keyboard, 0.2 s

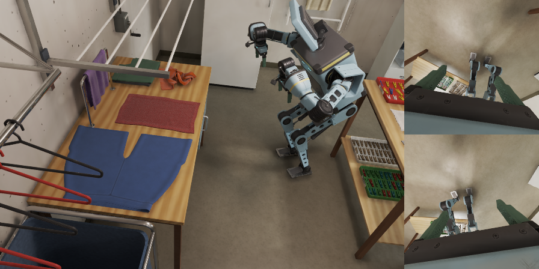R 459 1082 1894, 19 98 5, -25 0 97, 110. L 553 1086 1521, 20 98 5, -26 0 97, 110. Base. Camera 1994, 4 69 73, 100 -6 0

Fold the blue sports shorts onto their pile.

B 4 6 -0.2
